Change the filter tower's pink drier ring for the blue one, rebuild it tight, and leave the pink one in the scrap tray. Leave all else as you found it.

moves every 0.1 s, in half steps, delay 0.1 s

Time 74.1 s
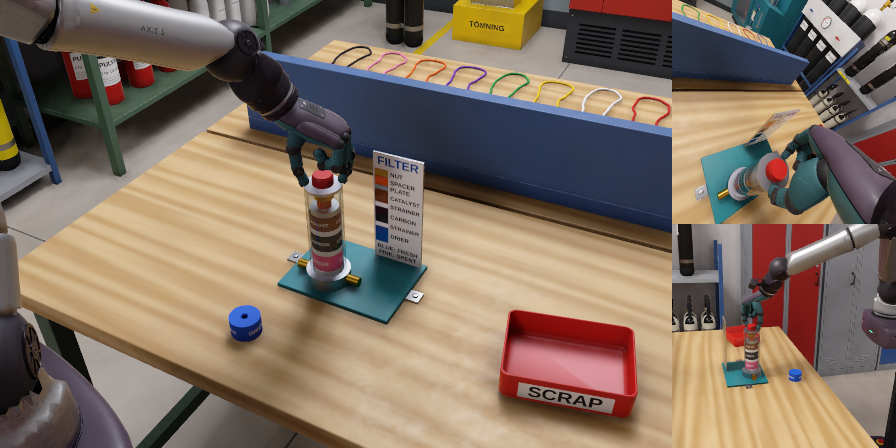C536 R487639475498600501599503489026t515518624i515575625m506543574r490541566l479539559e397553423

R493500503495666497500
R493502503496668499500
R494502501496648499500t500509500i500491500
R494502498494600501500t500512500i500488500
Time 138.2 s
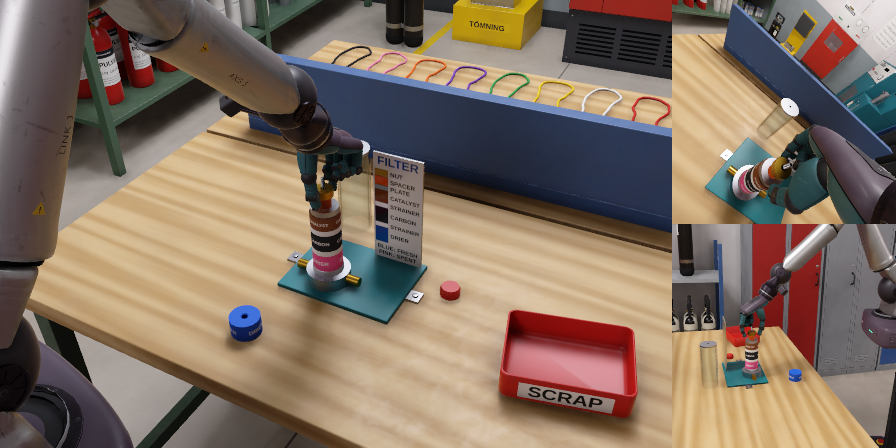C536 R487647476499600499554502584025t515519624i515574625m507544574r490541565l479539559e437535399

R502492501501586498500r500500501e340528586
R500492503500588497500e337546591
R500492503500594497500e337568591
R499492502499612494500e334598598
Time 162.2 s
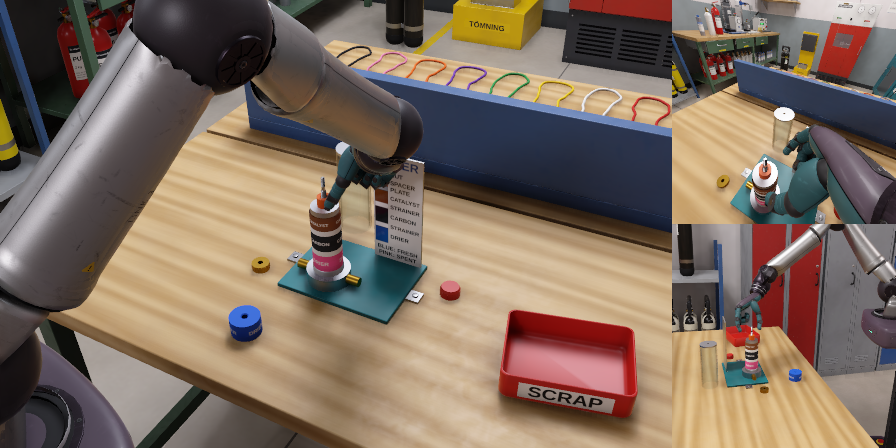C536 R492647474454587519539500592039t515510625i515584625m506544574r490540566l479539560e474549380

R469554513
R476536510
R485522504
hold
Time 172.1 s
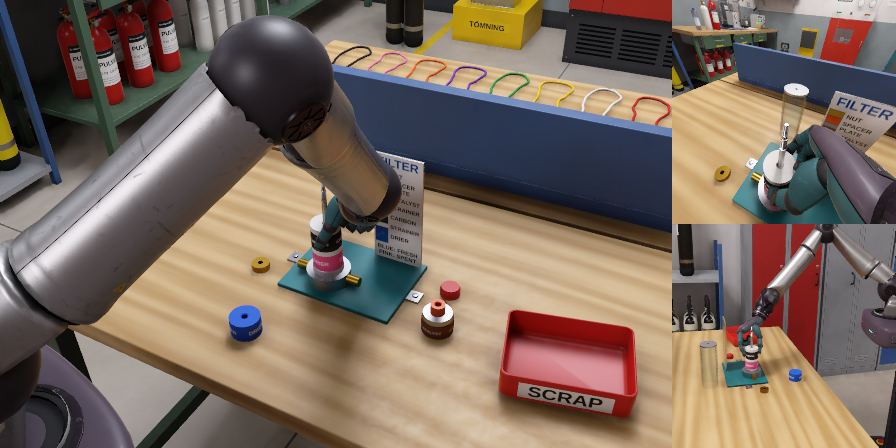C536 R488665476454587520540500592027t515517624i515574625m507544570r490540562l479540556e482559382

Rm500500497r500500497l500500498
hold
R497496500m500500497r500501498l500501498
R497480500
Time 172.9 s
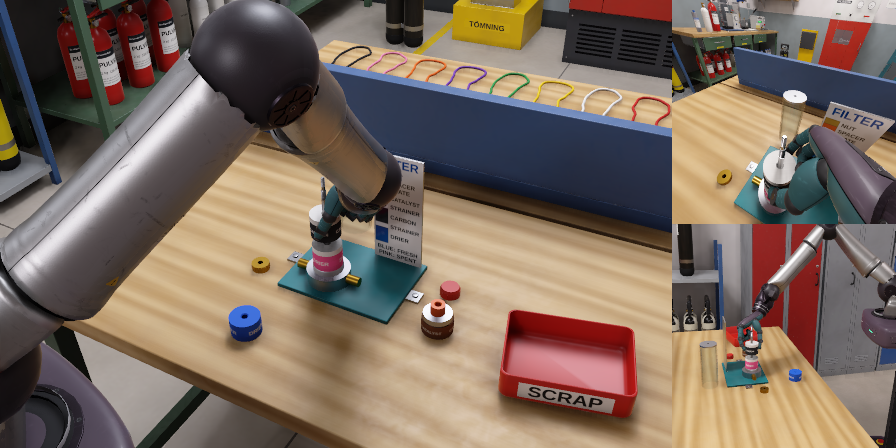C536 R488657476454587520540500592027t515517624i515574625m507544564r490541557l478541552e477553381

R497380500r500501499
R498382499
R496388502
R487412508
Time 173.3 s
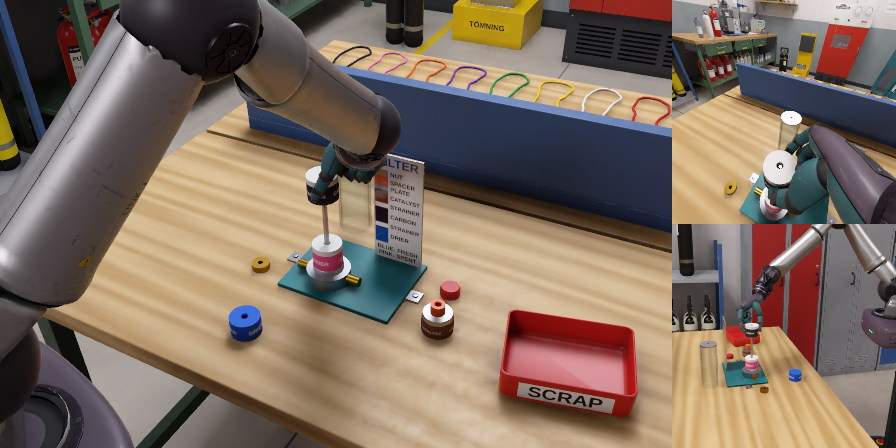C536 R487639476454587520540500592027t515517624i515574625m507545564r490542557l478541552e467542380

R473436521
R447464541
R423488561
R404518574500502500500
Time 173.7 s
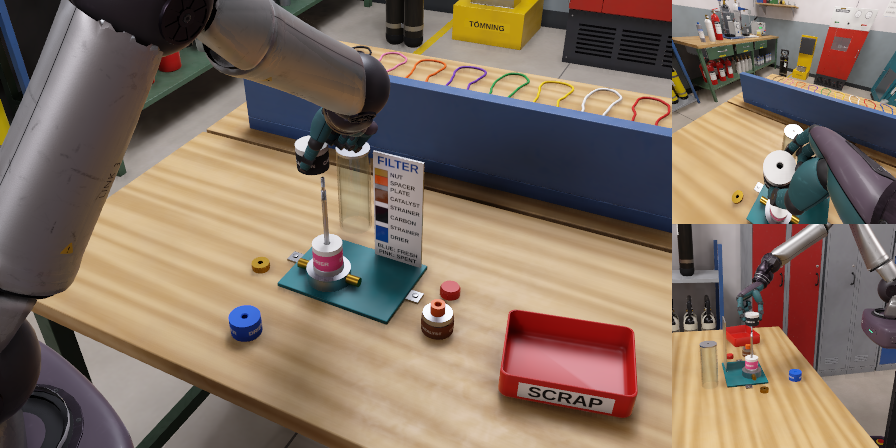C536 R481631481454587520540500592027t515517624i515574625m507545564r490542557l478541552e461538381

R398544580
R401572575500504500500
R407594570
R417610559500504500500
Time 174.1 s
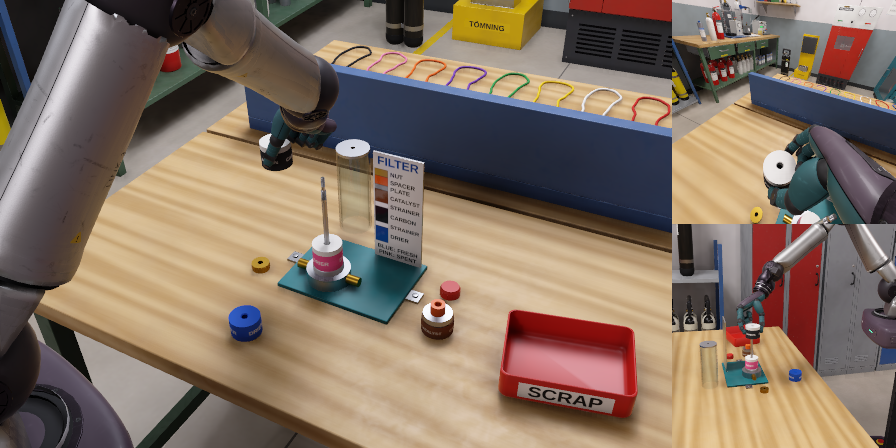C536 R466640493454587520541500591027t515517624i515574625m507545564r490542557l478541552e461542390

R426620553
R434626546500504500500
R440630541
R445632533500504500500
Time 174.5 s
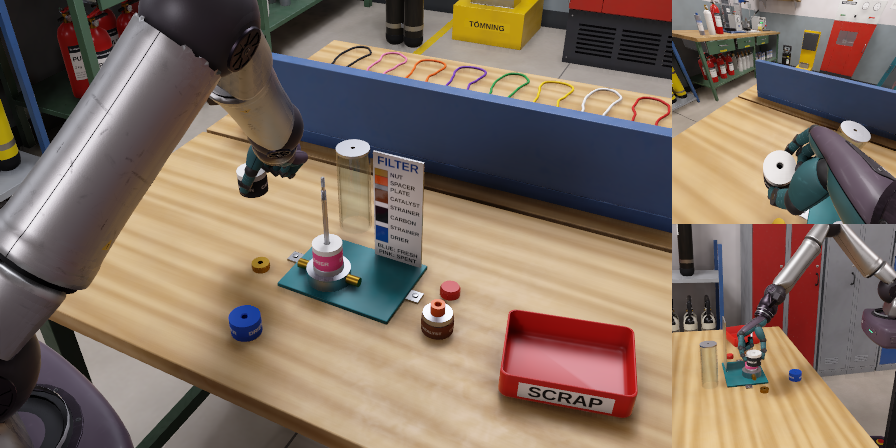C536 R456659501454587521542500591027t515517624i515574625m507545564r490542557l478541552e470556400

R450632526
R464616516
R479596510
R489570502
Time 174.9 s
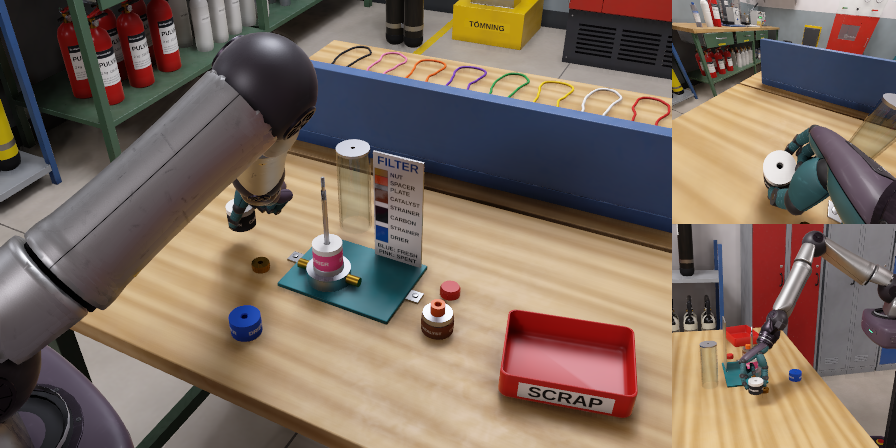C536 R450678505455587521543501590027t515517624i515574625m507545564r490542557l478541552e480575405

R494550501
R497530500
hold
hold
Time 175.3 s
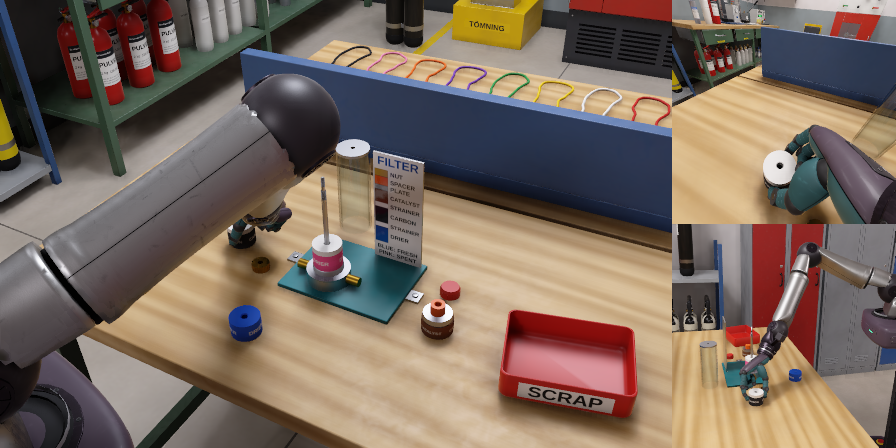C536 R449684505455586521543500590027t515517624i515574625m507545564r490542557l478541552e483582406

R498500499
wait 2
Rt500504500i500496500
R498498499t500501500i500499500
R498496499t500498500i500502500
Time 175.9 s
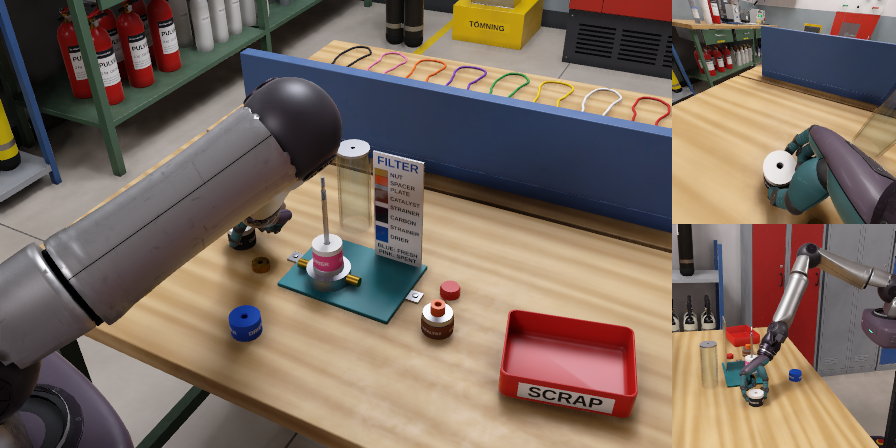C536 R449684505455587522543500590028t515517625i515574626m507545564r490542557l478541552e483582406

R501492498t500496500i500504500
R509478494t500492500i500509500m500499503r500499502l500499502
R518460488t500495500m500499506r500500504l501498503
R522444479m500499507r500499503l501498503
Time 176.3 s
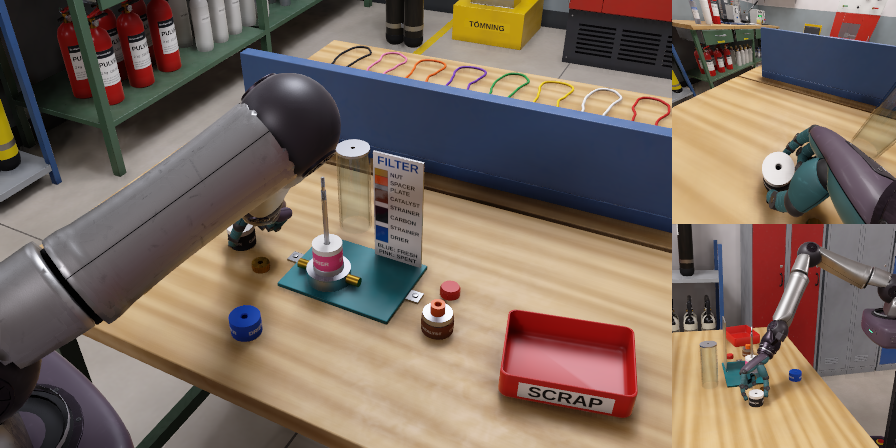C536 R450682504455587522543500590038t514510625i515582626m507544567r490541559l478540553e482579405

R519434469500502500500i500501500m500500506r500499506l501498503
R504434442m500500504l500499503
R494438415500502500500r500500504e519446413
R489446387500502500500r500500502l500500502
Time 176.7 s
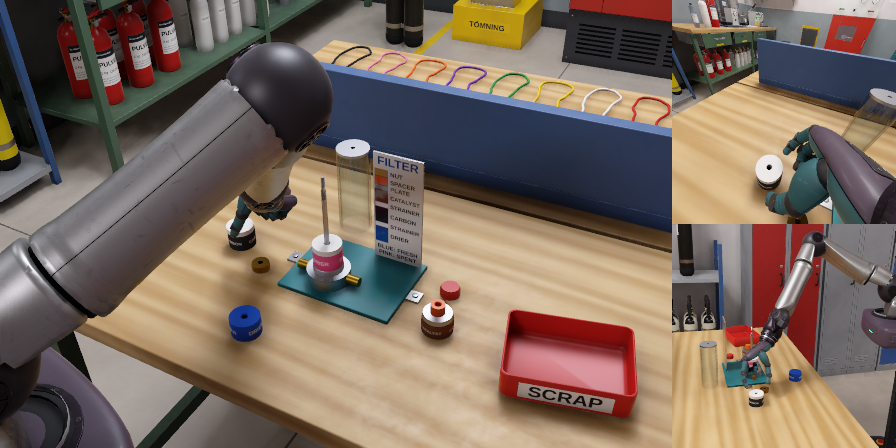C536 R452672497455586522544500590039t515510624i515584626m507543573r490540564l479539557e482569397

R496454373500504500500m500500501
R511460366r500500501l500500501
R530464367l500501501
R552468373500502500500
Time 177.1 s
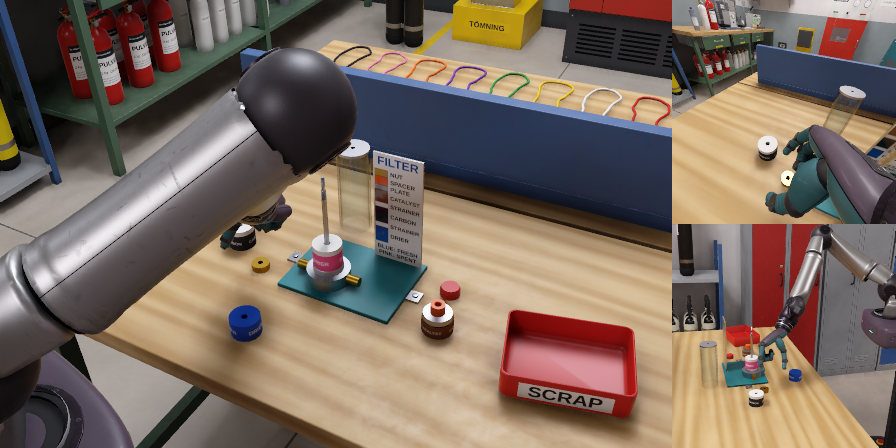C536 R453665477456587523546500589039t515510624i515583626m507543574r490540566l478539559e487564377

R571472381500504500500
R589474397
R605478412499504502500
R620482440
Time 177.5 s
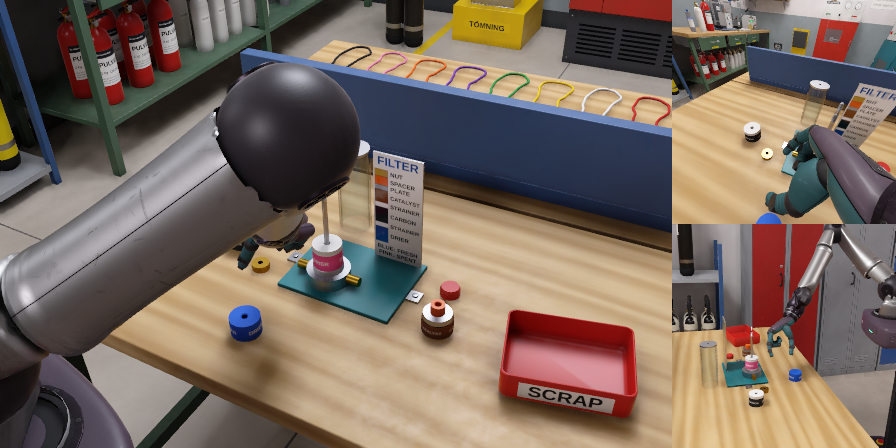C536 R466660460456586525548499588039t515510624i515583626m507543574r490540566l478539559e485558358

R628490467498504499500
R625498509
R613508545500504500500
R587516578
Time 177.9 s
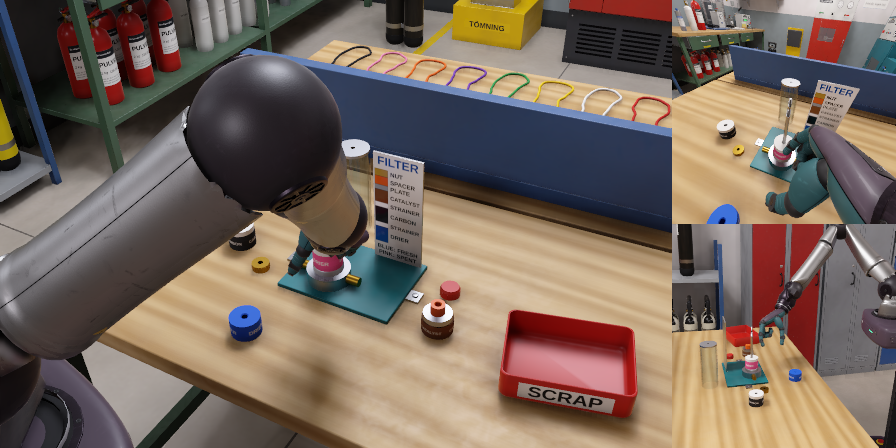C536 R485660458457587525550500587039t515510624i515583626m507543574r490540566l478539559e484556357

R560524593500502500500
R528528586
R506532565
R486544544
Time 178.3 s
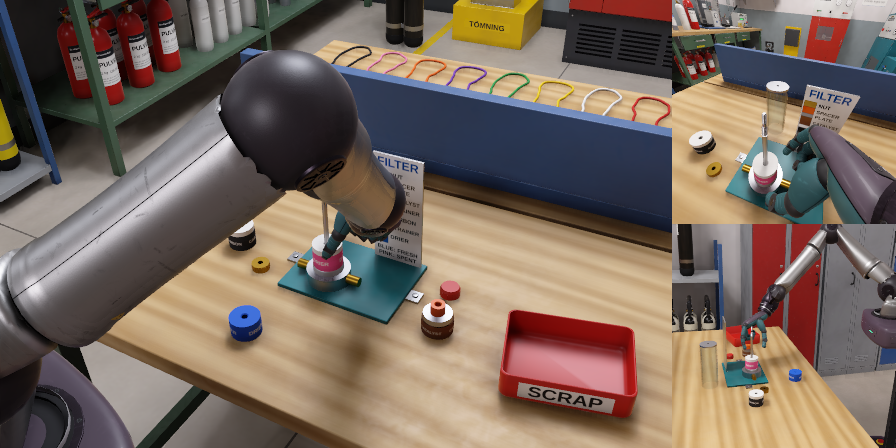C536 R492664471456586525550500587039t515510624i515583626m507543574r490540566l478539559e487561370

R475554532
R471556524
R473550518
R479536510
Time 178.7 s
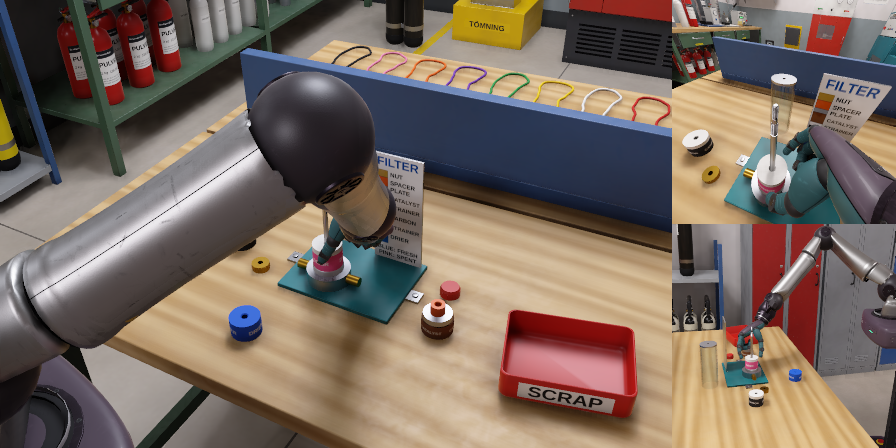C536 R489672475456586525550500587039t515510624i515583626m507543574r490540566l478539559e490568374

R487522505
hold
hold
hold
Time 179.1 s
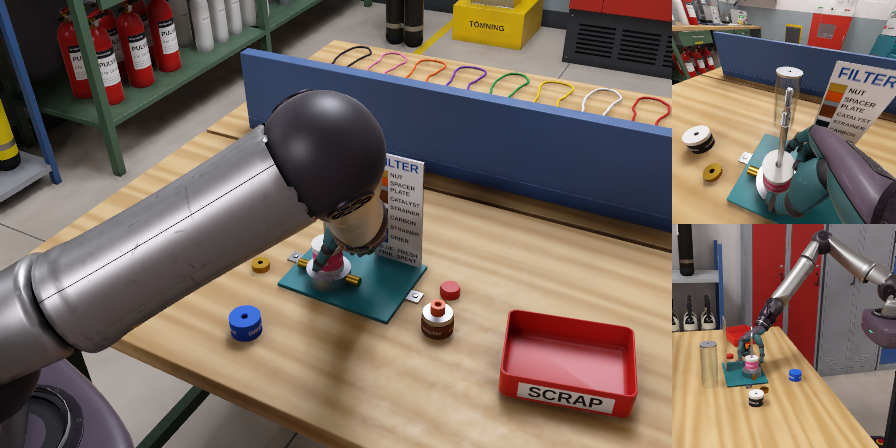C536 R488675476457586525550500586039t515510624i515583626m507543574r490540566l478539559e491571374

Rt500505500i500495500
Rt500512500i500489500
Ri500489500
Rt500510500i500489500
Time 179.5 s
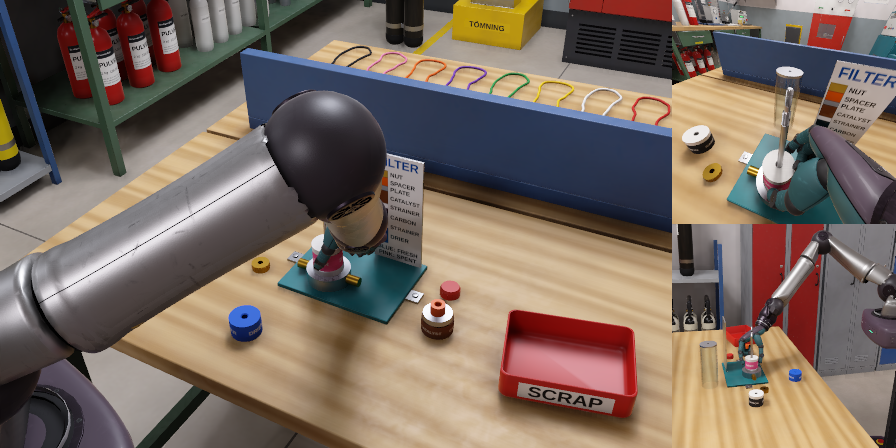C536 R488675476457586525550500586028t515517625i515576626m507543574r490540566l478539559e492571374

Rt501500499i501496499
Rt501505499i501492498m500500498r500500498l501500498
Rt501506499i501492498m500500497r500500497
Rt501509499i501491499m500500497l501500497
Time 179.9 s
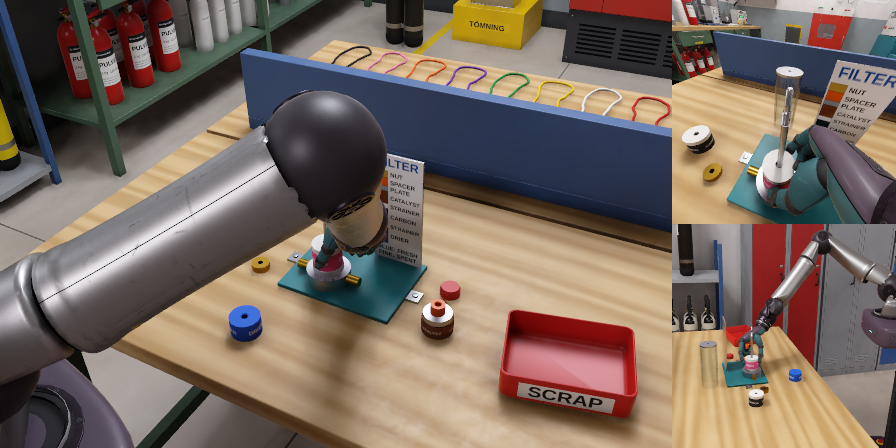C536 R488675476457586525550500586027t515517624i515575625m507543572r490540564l479539557e492571374

Rm500500497r500500497
Rm500500497r500500497l500500498
Rm500500497r500500497l500500498
Rm500500497r500500497l500500498
hold
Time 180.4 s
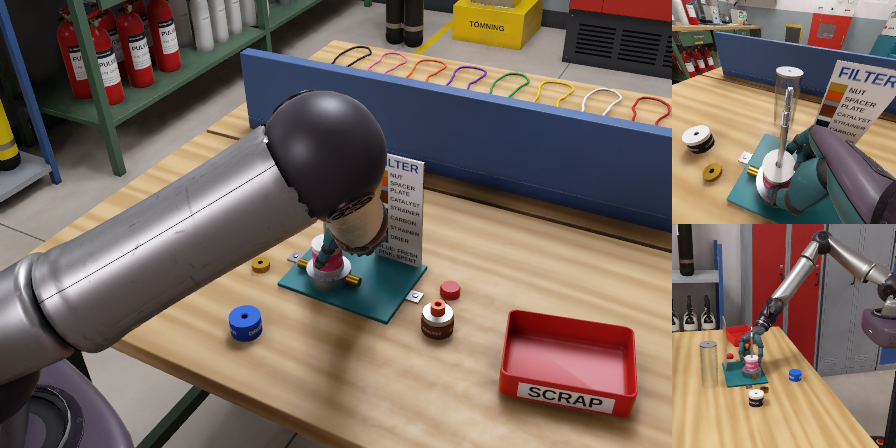C536 R488675476457586525550500586027t515517624i515575626m507543567r490540560l479540554e492571374

R497496500m500500497r500501498l500501498
R497480500
R497460500
R497430500m500501499r499501499l500501499
R497406500e445412505
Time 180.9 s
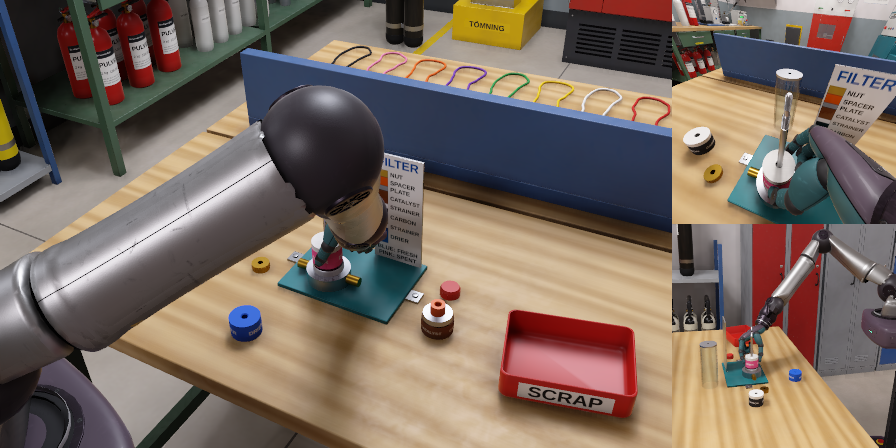C536 R488671476457586525550500586027t515518624i515575626m507543565r491541558l479541552e489567374

R497388500
R497378500
R497374500
R497374500
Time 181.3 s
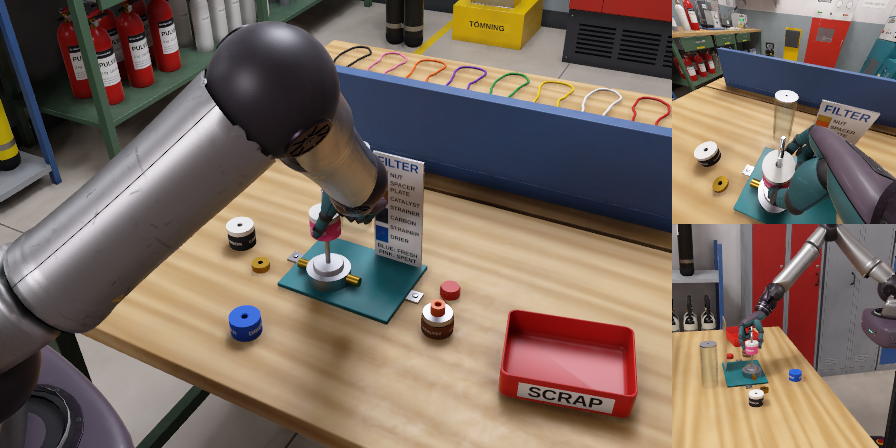C536 R488655476457587526550500586027t515517624i515575626m507544564r490542557l478541552e478551374

R497378500
R498388499
R510412490500502500500
R527438479500506500500
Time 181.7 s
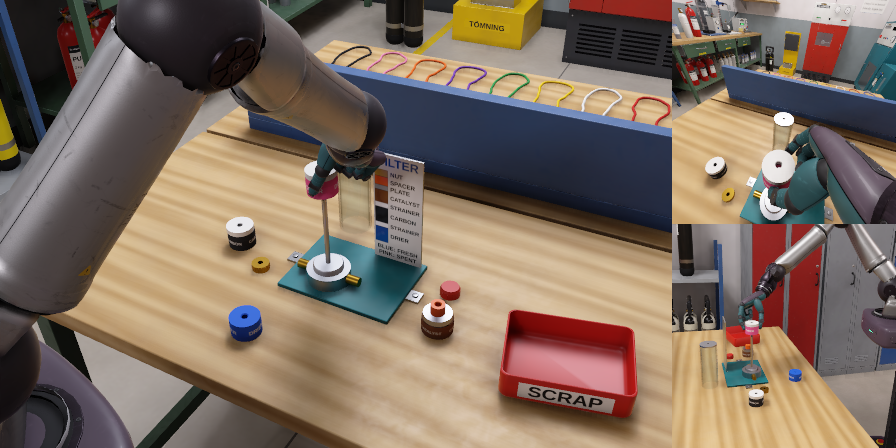C536 R488636476457587526550500586027t515517624i515574626m507544564r490542557l478541552e467540373

R556462461500510500500
R583480444500514500500
R605504430500520500500
R613528423500524500500
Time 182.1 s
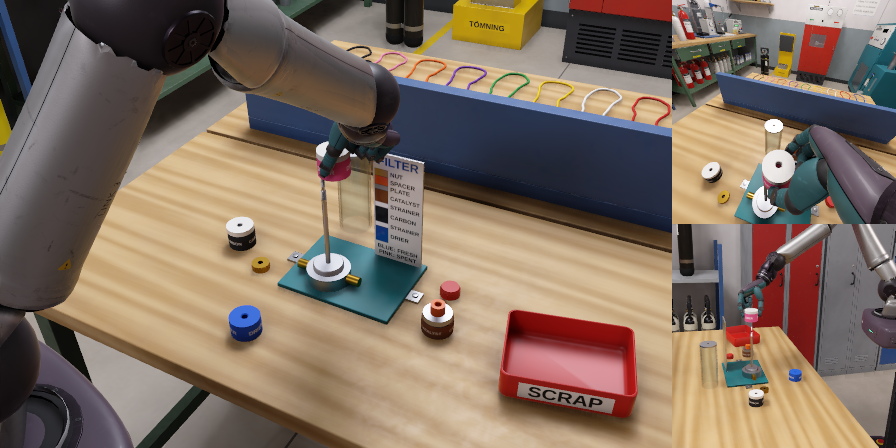C536 R496630470458587528555500584027t515517624i515574626m507544564r490542557l478541552e465539369

R613550425500526500500
R609566427500528500500
R607576431500530500500
R604582431500532500500
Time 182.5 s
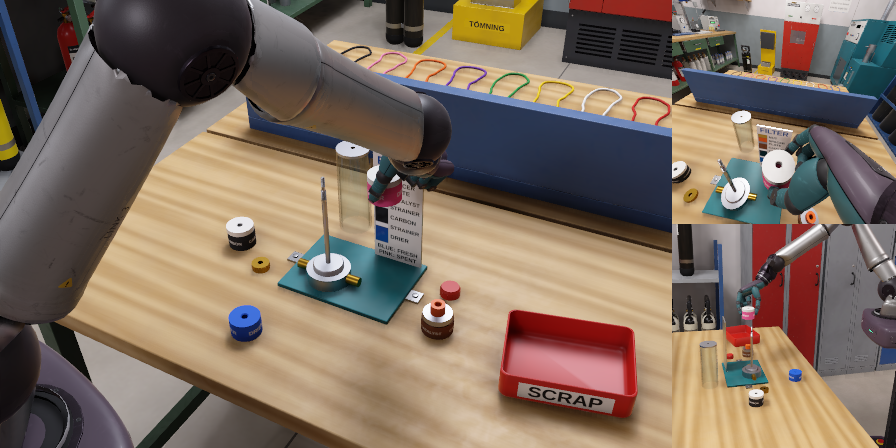C536 R514637458462586533566500575027t515517624i515574626m507544564r490542557l478541552e473544363

R605582430500532500500
R606580428498532499500
R609574425498532499500
R609568425498532499500
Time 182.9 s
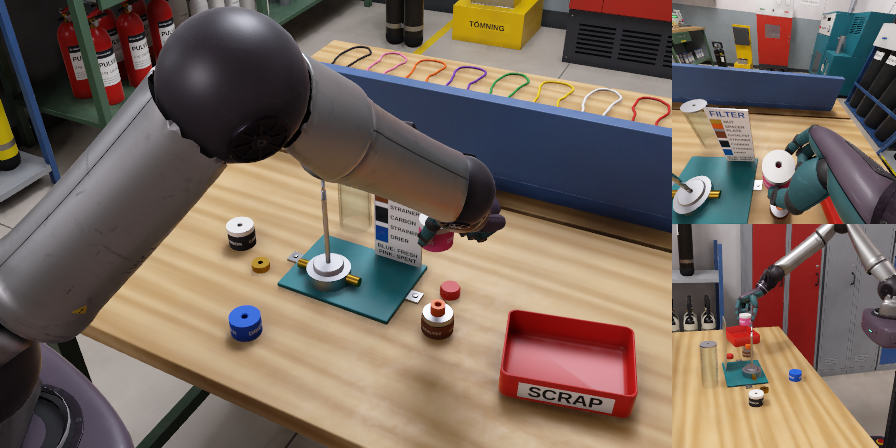C536 R531650447468586539578500563027t515517624i515574626m507544564r490542557l478541552e481552358

R611562421500530500500
R612556420500528500500
R611554421500526500500
R606550425498524499500
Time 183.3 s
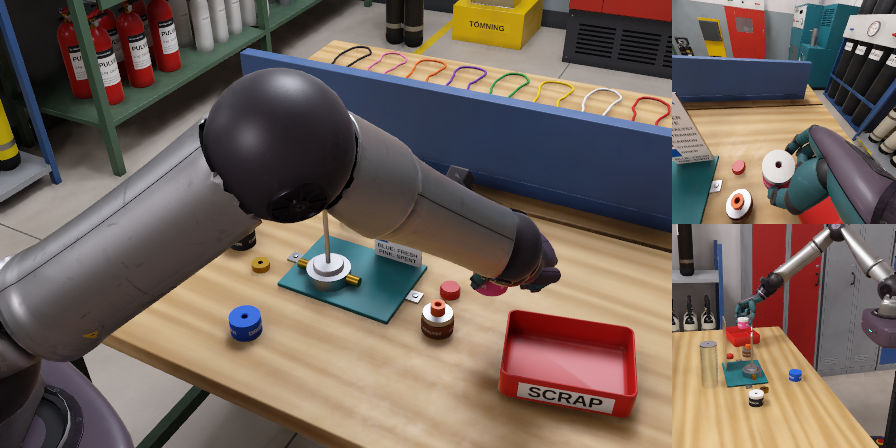C536 R549660435475586544587500550027t515517624i515574626m507544564r490542557l478541552e488561354

R584546439498518499500e527548492
R560536456501512498500e521540495
R534526475501508498500e514528498
R518514485e510518497
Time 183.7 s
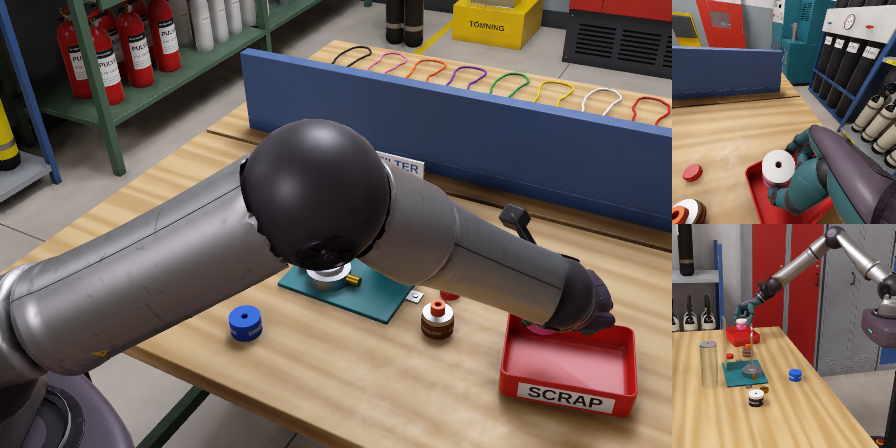C536 R562667426479586546591500541027t515517624i515574626m507544564r490542557l478541552e491568353

R507508493e504508498
Re504506498
hold
hold
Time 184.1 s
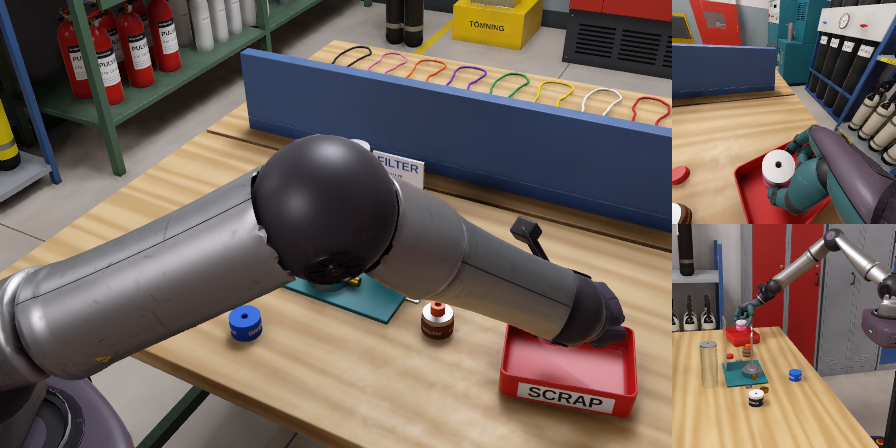C536 R564669425480586546592500540027t515517624i515574626m507544564r490542557l478541552e492569353

hold
R499514502
R500532503
R502552504
R502560504
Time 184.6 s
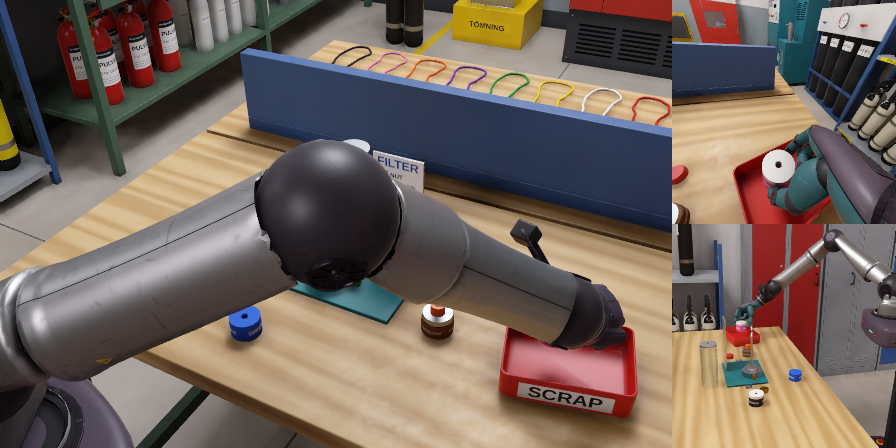C536 R564671425480586546592500540027t515517624i515574626m507544564r490542557l478541552e494572352

R502556504
R502548504
R499538502
R499528502
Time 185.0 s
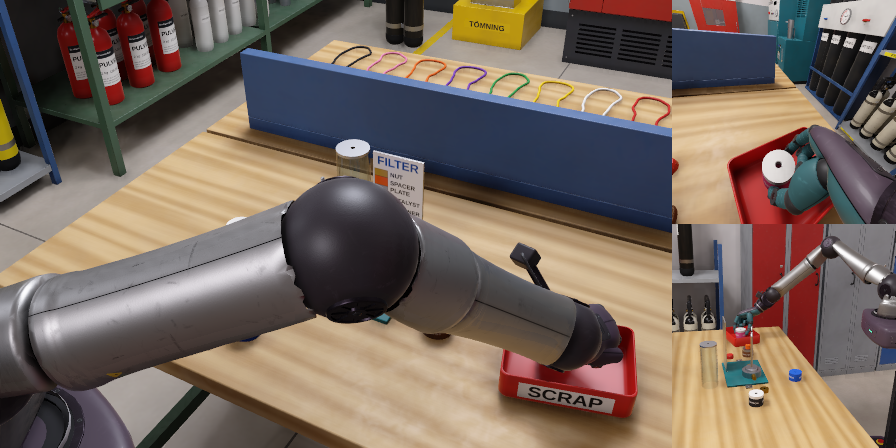C536 R565680426480586546592500540027t515517624i515574626m507544564r490542557l478541552e496579352

R497518500
hold
hold
hold
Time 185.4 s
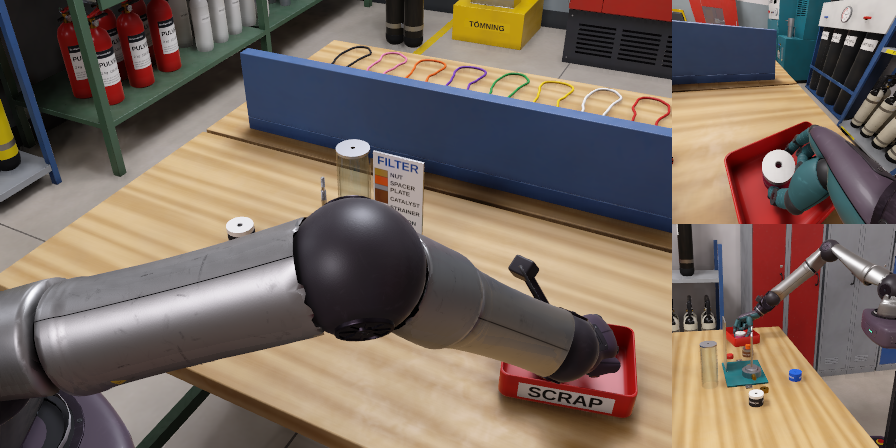C536 R565683426480586546592500540027t515517624i515574626m507544564r490542557l478541552e497581351

hold
Rt500504499i501495499
R500496500t499500500i500499500
Rt500498500i500502500
R500492500t501496500i500505500
